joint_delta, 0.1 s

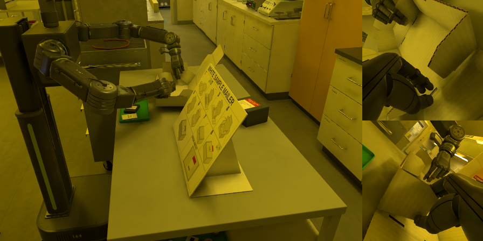R joints 68 51 -85 98 129 -28 -68, 527 -78 38, 19 43 -88, 20 86 46, 8, tips 9 31 103, 19 50 105, 6 53 104, -8 36 48, -18 35 43. L joints 84 35 -92 69 114 -61 -80, 610 139 46, 25 5 -97, 18 98 10, 7, tips 11 -28 104, 21 -45 107, 6 -49 105, -8 -36 48, -18 -35 43. Torso joints 693. Base. Camera 405 -1365 621, 12 86 -49, 99 -15 -2

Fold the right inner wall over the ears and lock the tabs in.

R599506423535420509631527t505483501i500515500m500509501r500498505l500498505 L530512487523513494516526t501511501i500482499m500490500r500502504l501502505 T499 B500500500
